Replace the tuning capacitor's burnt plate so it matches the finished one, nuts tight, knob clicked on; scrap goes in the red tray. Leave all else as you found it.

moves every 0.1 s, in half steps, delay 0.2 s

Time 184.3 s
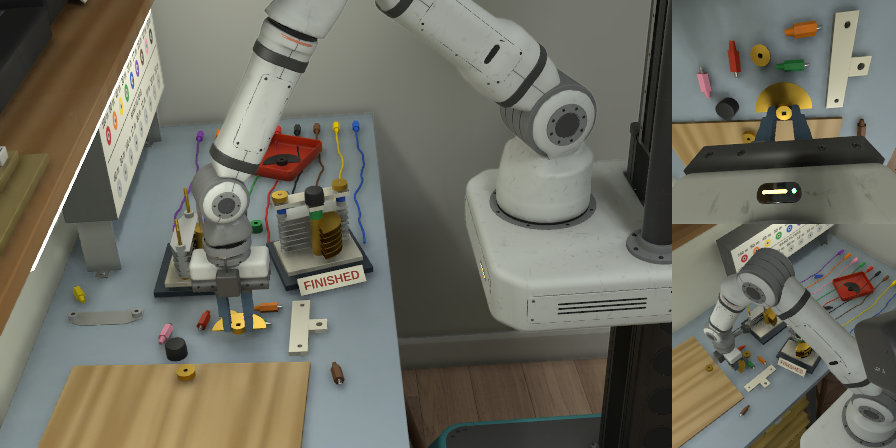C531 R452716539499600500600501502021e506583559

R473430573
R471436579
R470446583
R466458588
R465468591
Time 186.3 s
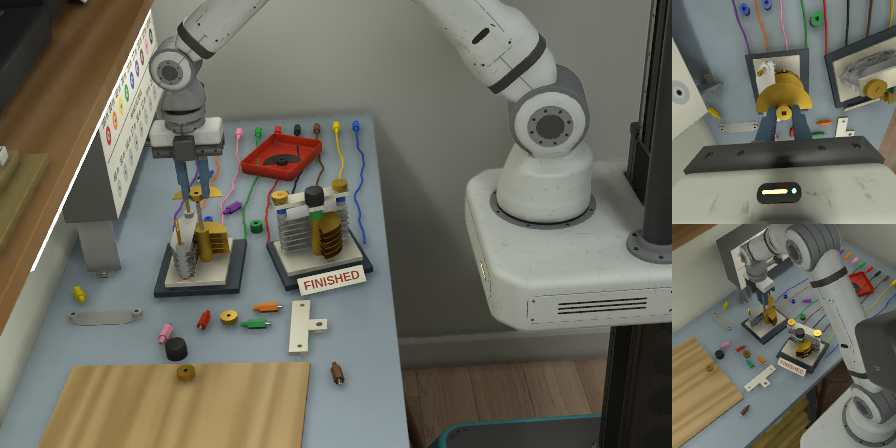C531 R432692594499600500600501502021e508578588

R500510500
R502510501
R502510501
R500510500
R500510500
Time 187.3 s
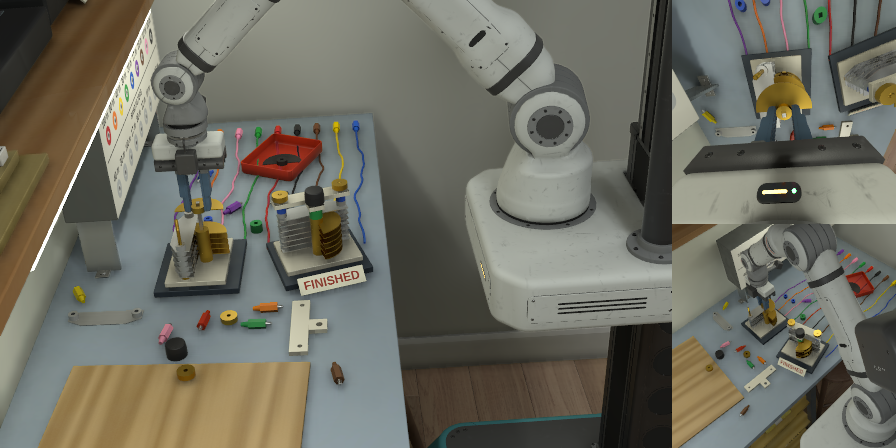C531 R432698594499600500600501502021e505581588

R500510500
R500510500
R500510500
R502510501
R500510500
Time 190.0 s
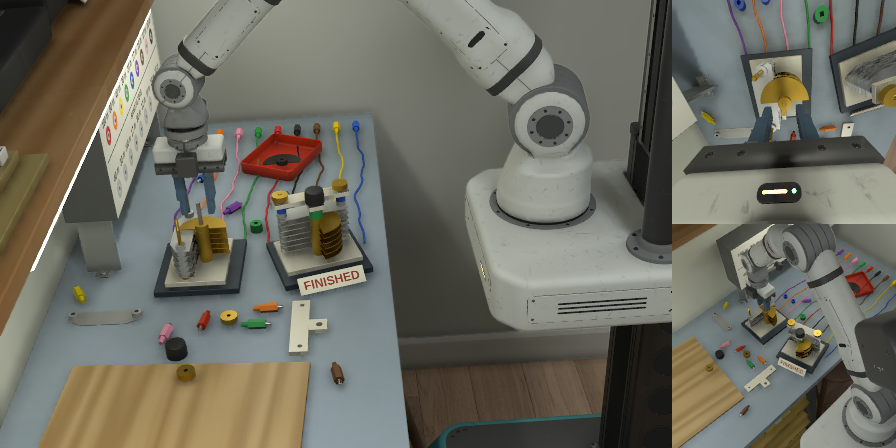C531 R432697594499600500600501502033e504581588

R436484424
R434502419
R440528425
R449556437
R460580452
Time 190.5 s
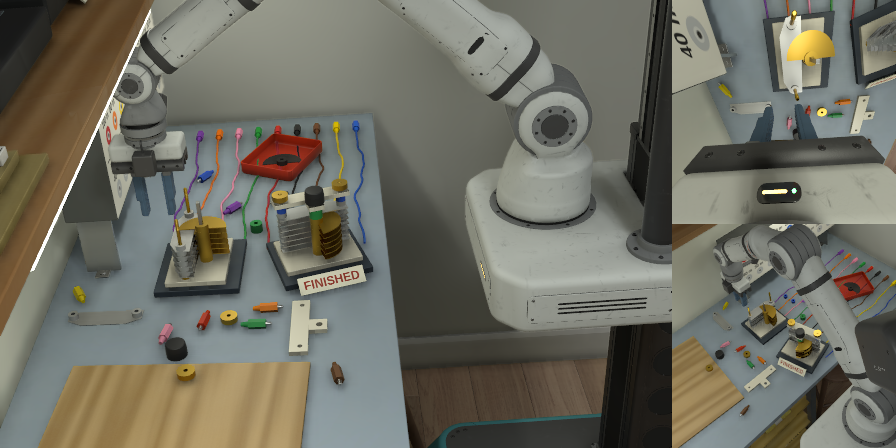C531 R418691577499600500600501502030e501584581

R469590463
R473590469498502499500
R478584473
R487564483
R496542494
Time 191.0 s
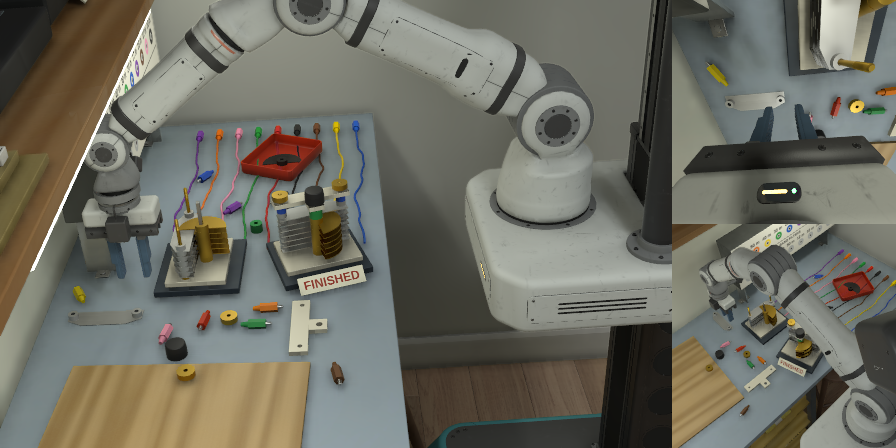C531 R408713565500600500600500501030e488602574

R498520499
R500506500
hold
hold
hold
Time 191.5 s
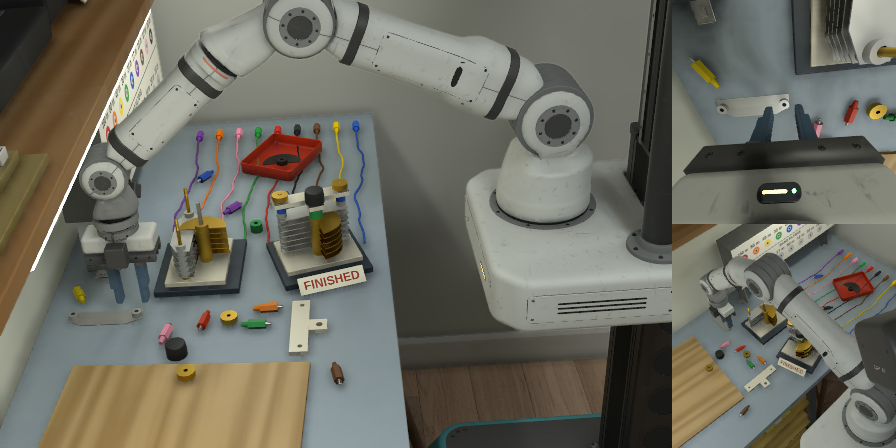C531 R407721563500600499600500501030e484609572

hold
R500514500
R500530500
R500536500
R500530500
R500518500
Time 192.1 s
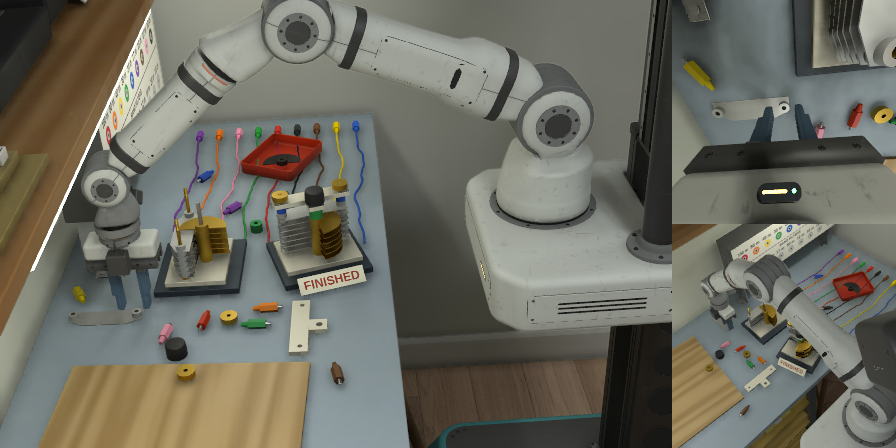C531 R407725563500600499600500501030e483611572

hold
hold
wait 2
R500498500500500500493
hold
hold
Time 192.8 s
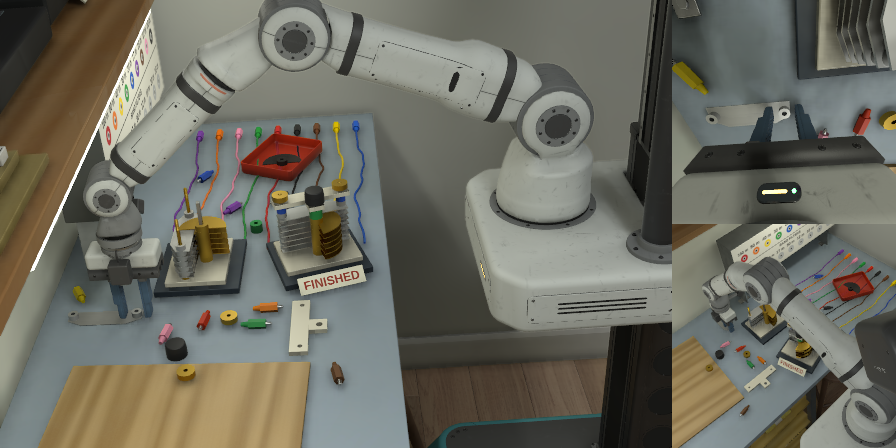C531 R407729563500600499600500501030e481614572

R500500500500500500493
hold
R502500501500500500493
hold
hold
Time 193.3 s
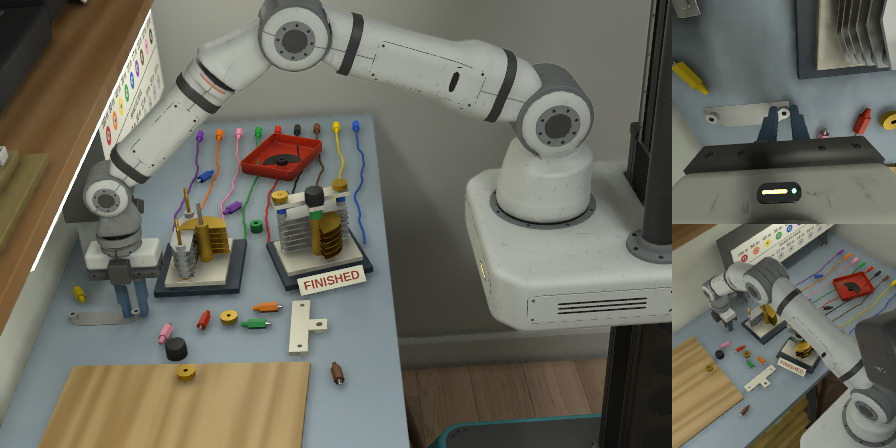C531 R407729563500600499600500501016e481614572

hold
R500500500500500500494
R500500500500500500504
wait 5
R500480500
R504460501
R524444511
R545438523500506500500
R553438530500536500500
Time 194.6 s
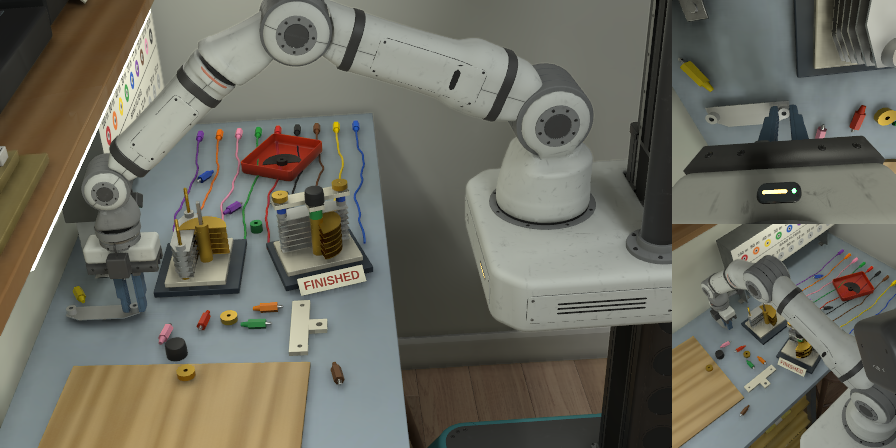C531 R407725563500600499600500501015e483611572

R550442531500568500500
R538446524501582498500
R525444520501586498500
R519444518501588498500
R517444517500588500500
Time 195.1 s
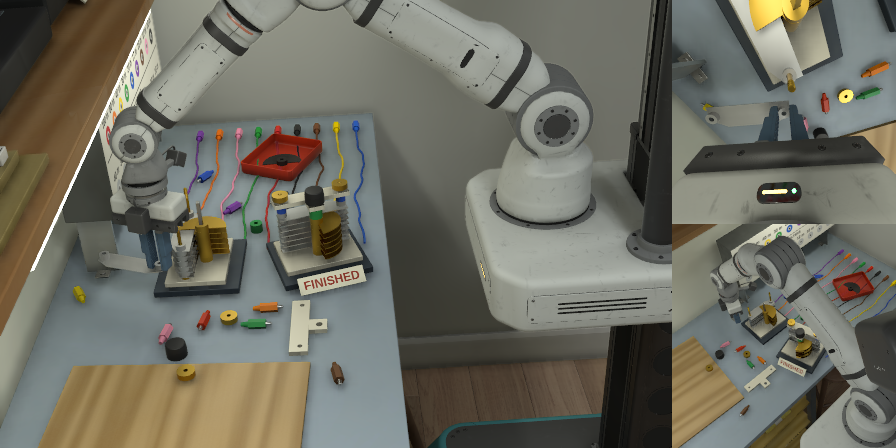C531 R419709570499600499592500460015e494593576

R517444519500586500500
R518446519500586500500
R514452526500578500500
R513462535499564497500
R505492527499538497500
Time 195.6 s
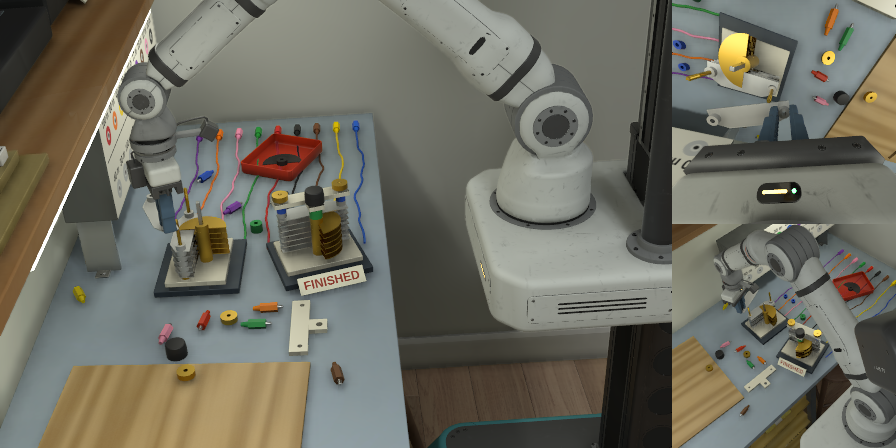C531 R424693575499600500533500405015e502583579

R501518515
R500520506
hold
R500500500501500503500
hold
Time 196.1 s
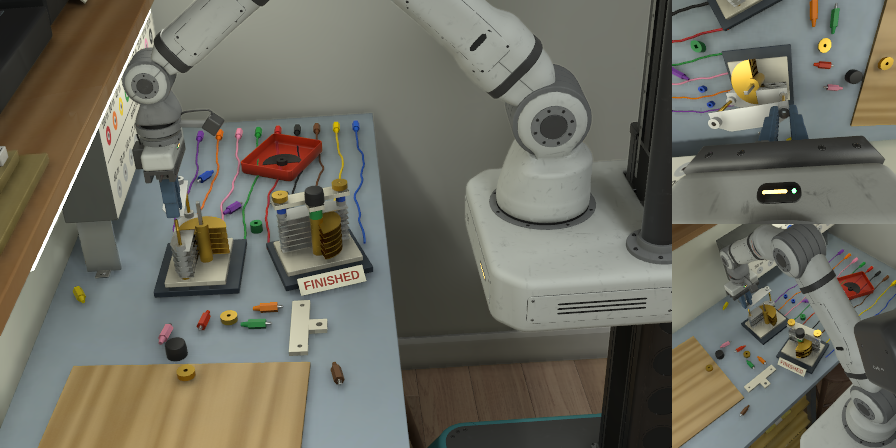C531 R425692581500600499502499400015e504582582

hold
R500498500499502496500
R502500501501504492500
R500502500500508489500
R500502500500510487500
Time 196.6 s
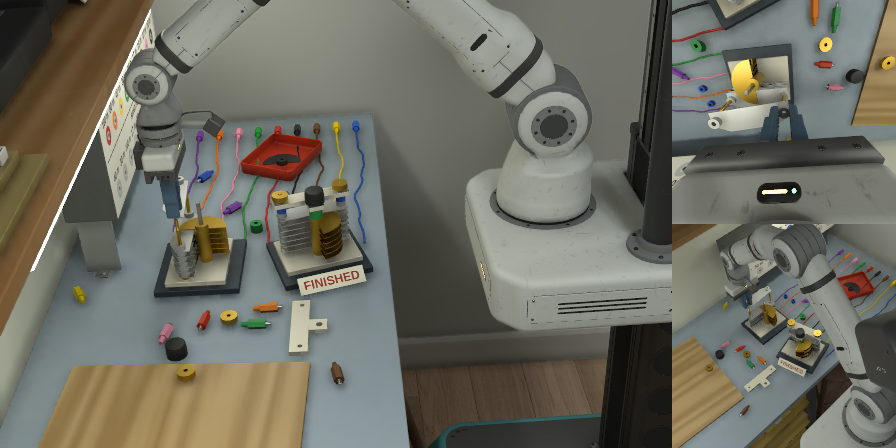C531 R425692581501600500502500400015e503582582

R500502500500508489500
R500502500501504492500
hold
hold
hold
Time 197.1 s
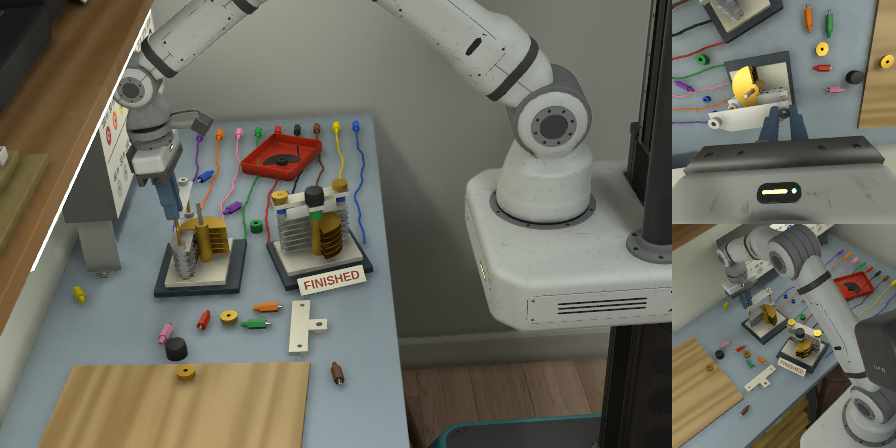C531 R425693581510599500495500400015e499586582

hold
R502502501
R503506499
R500508500
R500510500
R500510500
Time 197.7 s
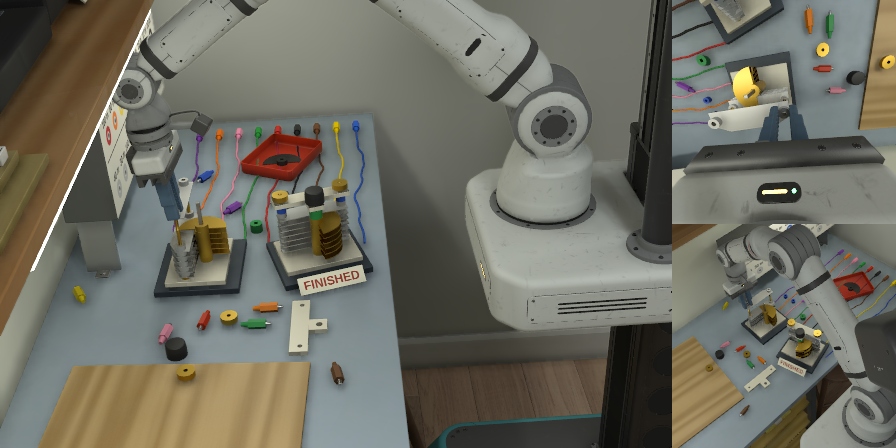C531 R425693581511599500495500400015e499586582

R500510500
R500510500
R500510500
R500510500
R500510500
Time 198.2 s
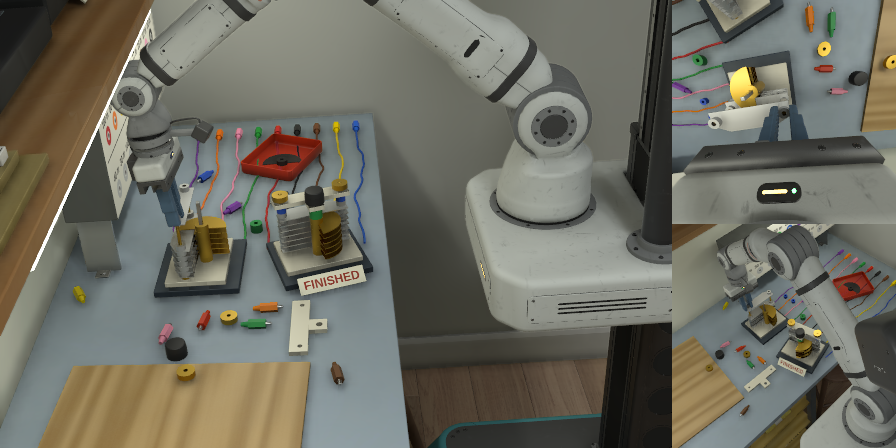C531 R425696581511599500495500400015e498587582

R502510501
R502510501
R500510500
R500512500499502497500
R500512500
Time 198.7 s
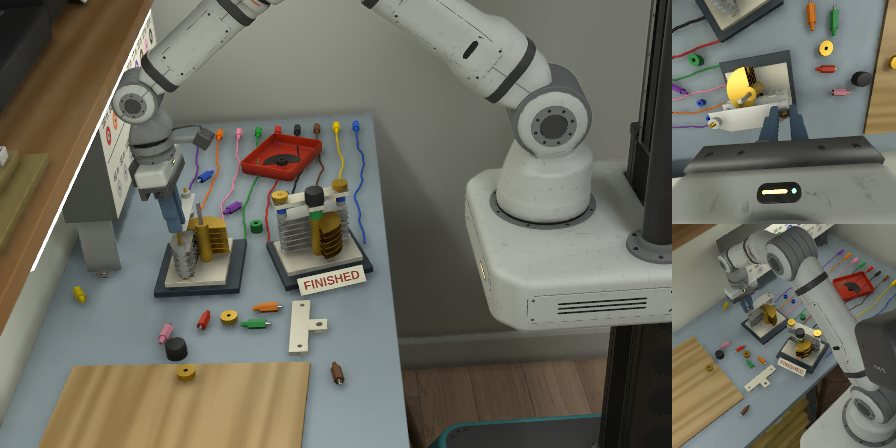C531 R425699581510599500495500400015e497589582

R500510500500500500500
R500508500
R500510500
R500510500
R502510501
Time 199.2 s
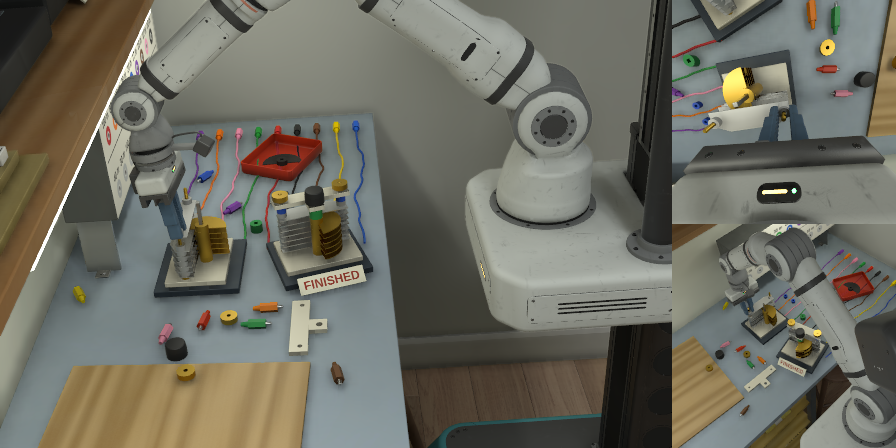C531 R425702581511599500495500400015e496590582

R502510501
R500510500
R500510500
R500508500
hold
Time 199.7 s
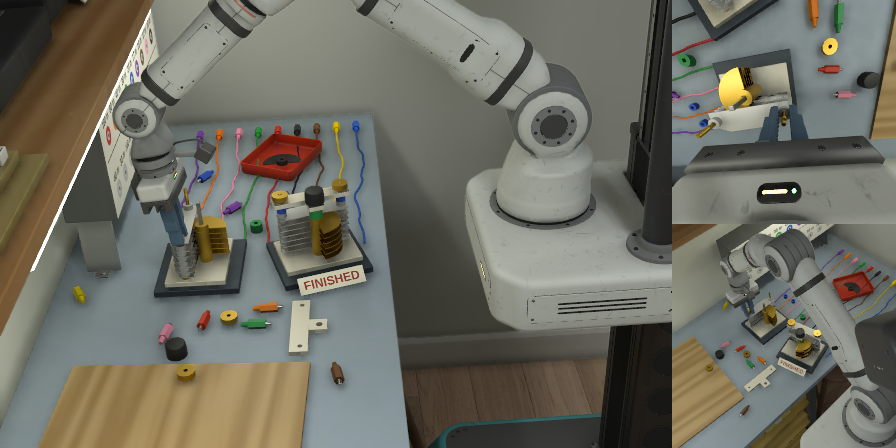C531 R425705581511599500495500400015e494592582

hold
R500500500500500500512
hold
hold
hold
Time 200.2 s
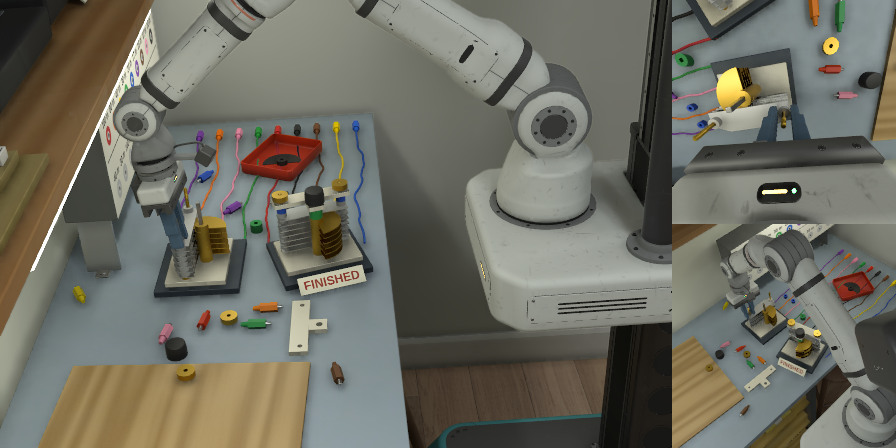C531 R425706581511599499495500400023e494592582

R500496500
R500482500
R502462501
R502440501
R505426508500498500509
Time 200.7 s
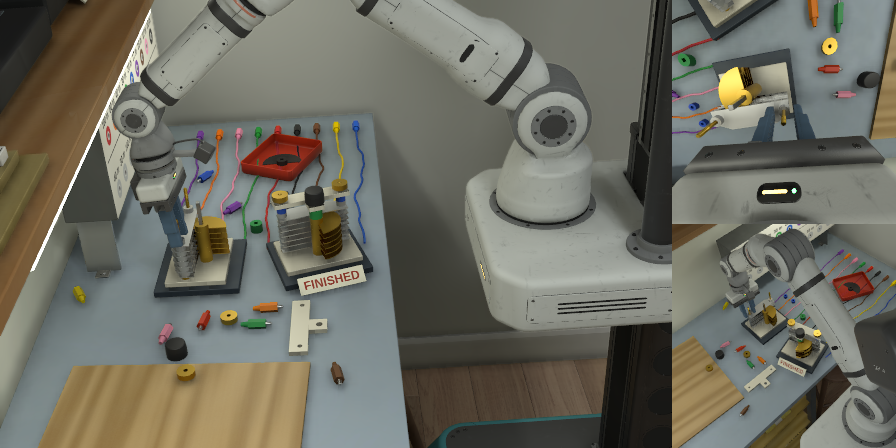C531 R425704581511599499495500400027e495592582

R522440540499494504500
R540464572500488506500
R551484589500486506500
R553498589500484506500
R552504591500484506500
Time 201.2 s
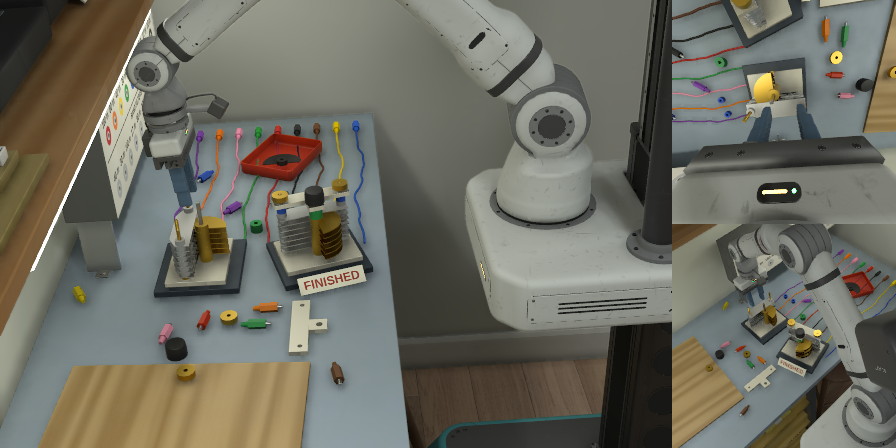C531 R431690592508600500501500400036e504582586

R550508591500486506500
R545528582500488506500
R539554569501488504500
R533576557501490503500
R526588546501492503500
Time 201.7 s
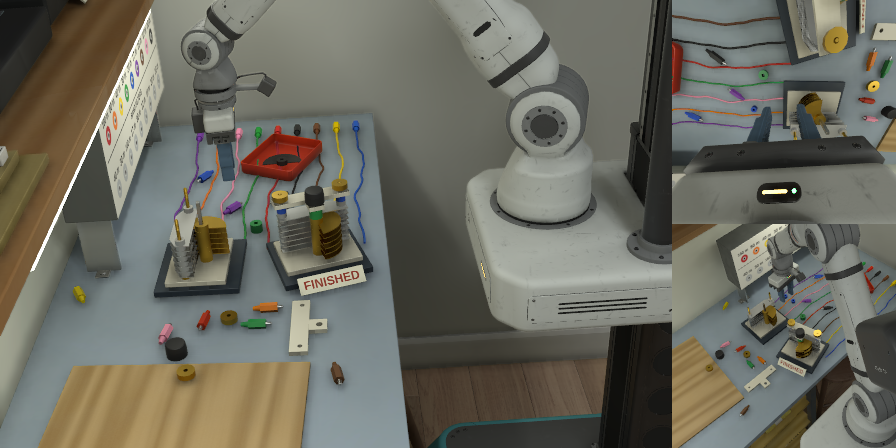C531 R444694616502600500514499401036e513575597

R519590535501494503500
R515584524501496503500
R508564513
R502542505
R501520503
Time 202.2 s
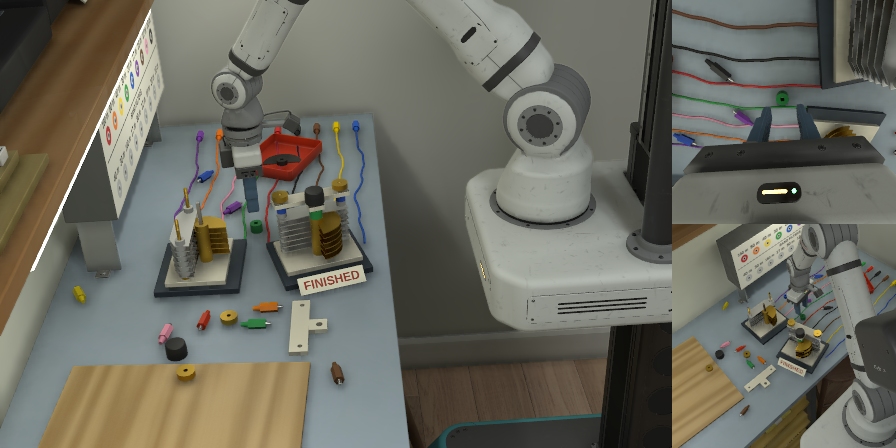C531 R450717626500600500520500402036e506584606

hold
hold
hold
R499516497
R501530498
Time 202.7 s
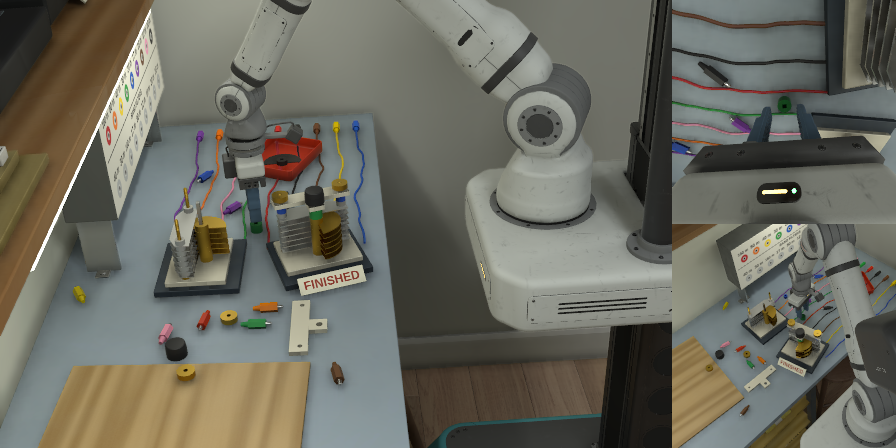C531 R450721627499600500520500402036e503587608

R500536500
R500530500
R500518500
hold
hold
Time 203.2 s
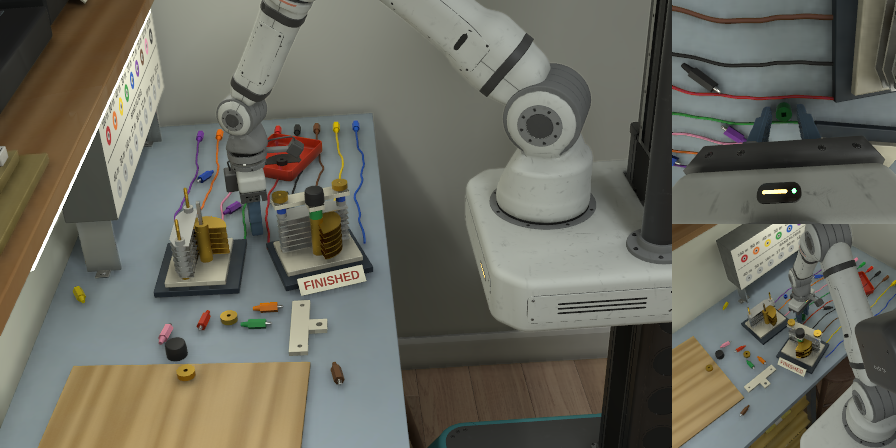C531 R450728626499600500520500402036e499591609

hold
R500498500500500500494
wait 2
R500500500500500500494
R500500500500500500494
R502500501500500500494
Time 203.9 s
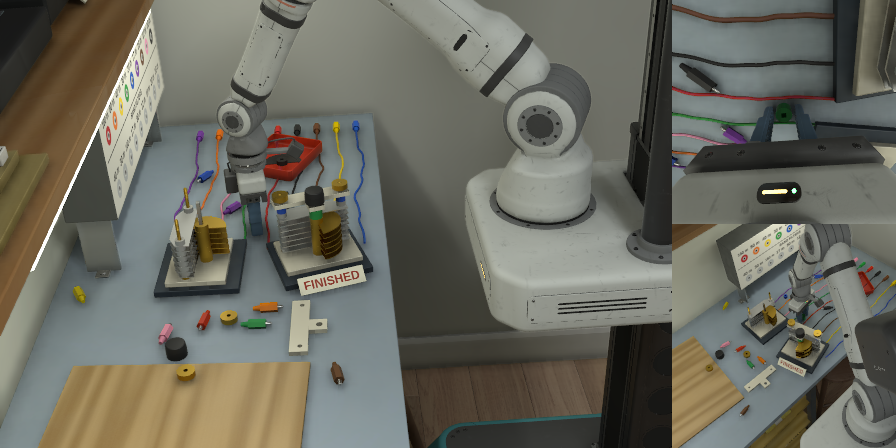C531 R450729626499600500520500402030e499592609

R502500501500500500494
hold
hold
R500500500500500500494
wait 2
R500482500
R501460498
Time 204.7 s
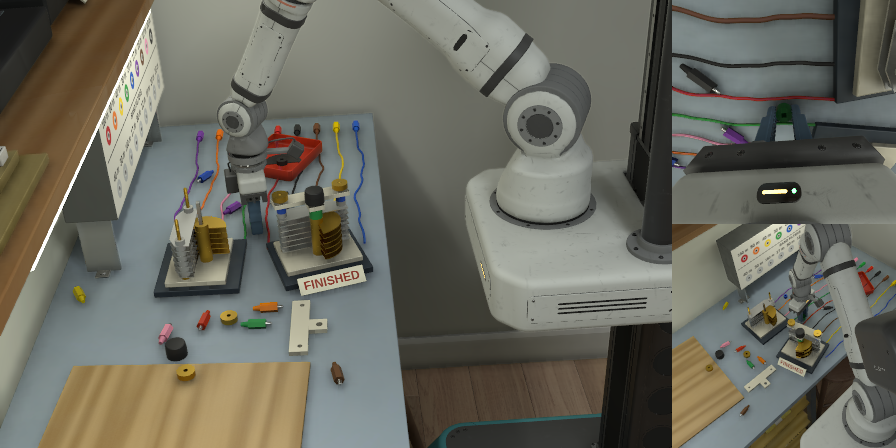C531 R450729626499600500520500402021e499592609

R499434496500496500500
R495414492500490500500
R488404481500476500500
R483404470500462500500
R478406460500448500500
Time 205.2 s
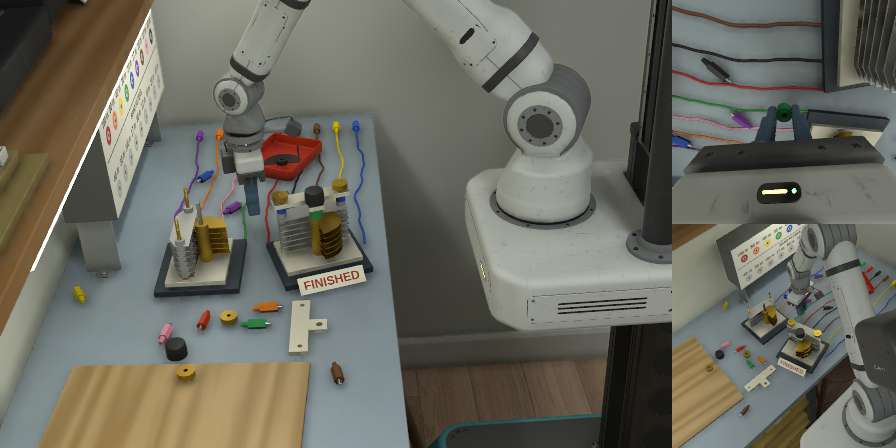C531 R449715625499600500524501403021e506584606

R472414454500440500500
R467434443500430500500
R465456438500422500500
R462476435500418500500
R464490436500418500500
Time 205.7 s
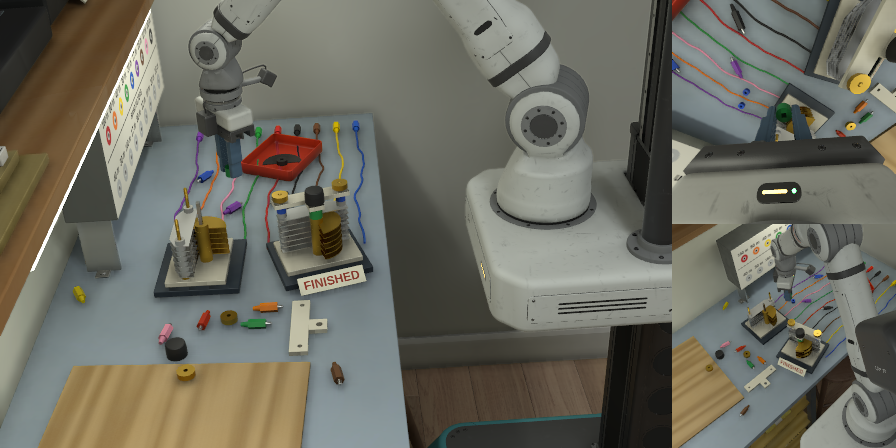C531 R443692614499600500568501427021e514574596

R466500441500424500500
R470506449500434500500
R479514465500454500500
R487518478500472500500
R495512492
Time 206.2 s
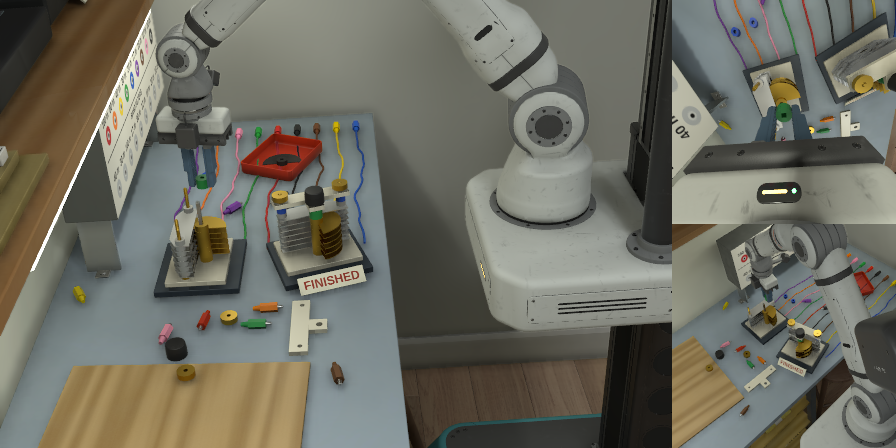C531 R434689597499600500600501490021e510576589

hold
hold
hold
R500500500
R501504498
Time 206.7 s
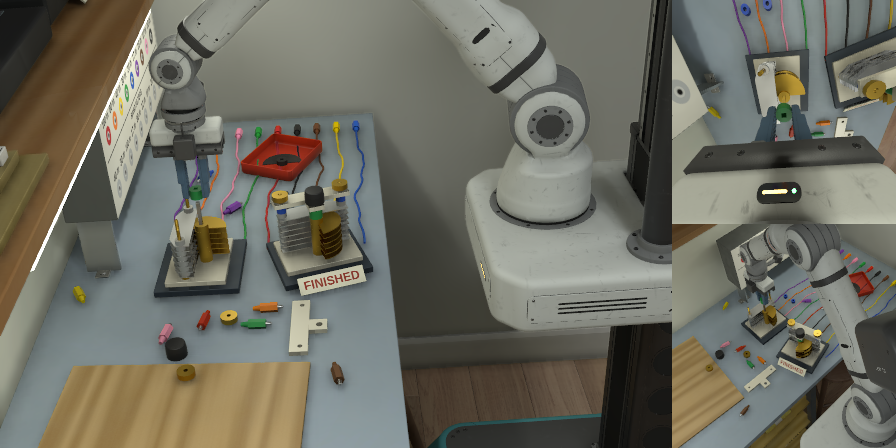C531 R432692594499600500600501503021e508578588

R501508498498498499500
R500512500
R500512500500500500500
R500510500
R500508500
R500510500
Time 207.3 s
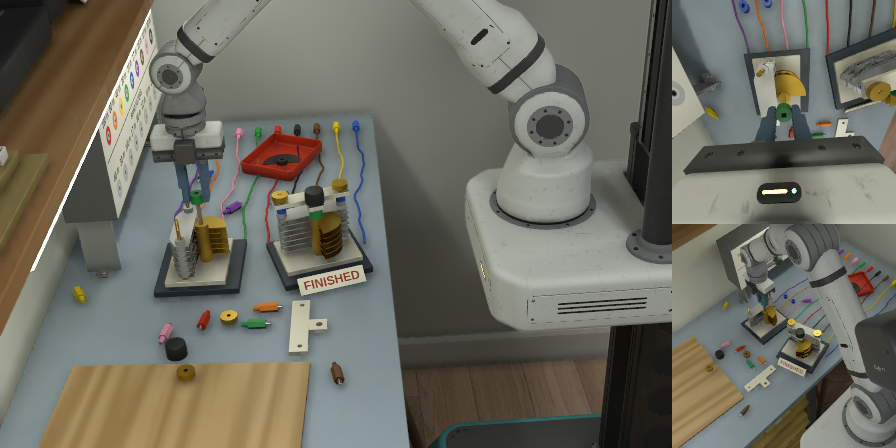C531 R432694594499600500600501503021e507579588

R500510500
R500510500
R502510501
R502512501
R500510500
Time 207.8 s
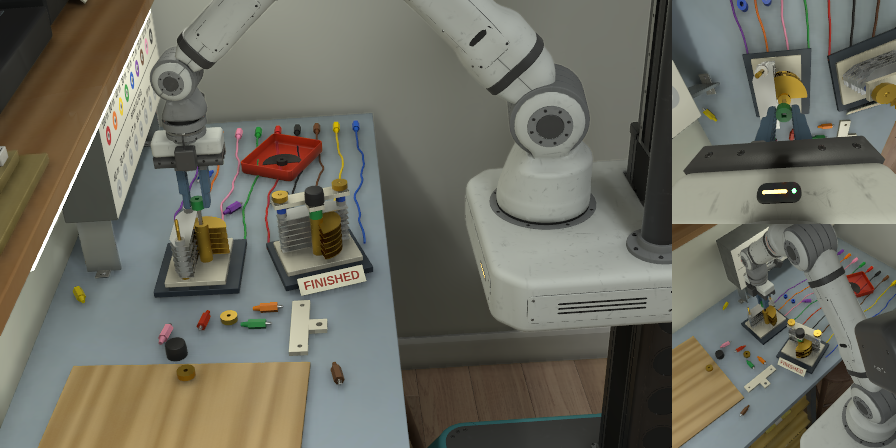C531 R432697594499600500600501503021e506580588

R500510500
R500510500
R500510500
R500510500
R500510500
